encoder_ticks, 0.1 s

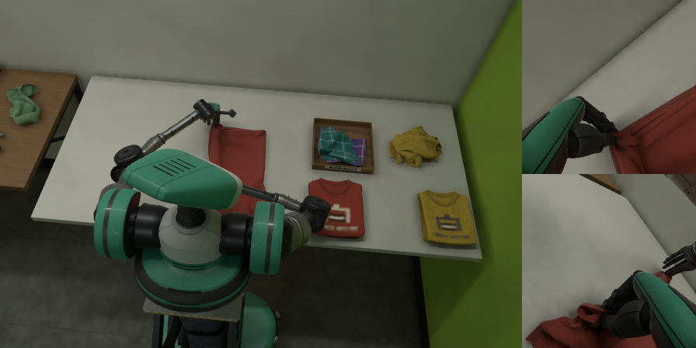R joints 53 30 -73 129 27 -81 48, 358 50 847, 0 0 -100, 79 61 0, 0, tips 14 38 125, 22 51 126, 2 50 125, -13 47 122, -27 49 109. L joints 76 13 -70 57 38 -62 46, 699 57 841, 1 0 -100, -100 0 -1, 0, tips 15 -47 124, 23 -56 127, 8 -57 128, -12 -47 121, -28 -49 110. Torso joints 230. Base. Camera -514 -212 2262, 57 3 -82, 9 -100 2
2655,2393,1220,3516,2356,1122,2589,0,14,38,125,22,51,126,2,50,125,-13,47,122,-27,49,109,2913,2199,1255,2694,2482,1339,2575,0,15,-47,124,23,-56,127,8,-57,128,-12,-47,121,-28,-49,110,230,0,0,2048

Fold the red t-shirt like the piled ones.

2652,2382,1232,3515,2360,1135,2598,0,20,81,101,18,26,114,5,40,120,-13,47,122,-28,50,109,2926,2206,1248,2705,2474,1312,2565,0,21,-88,100,19,-30,114,5,-39,118,-12,-47,121,-28,-49,110,230,0,0,2048
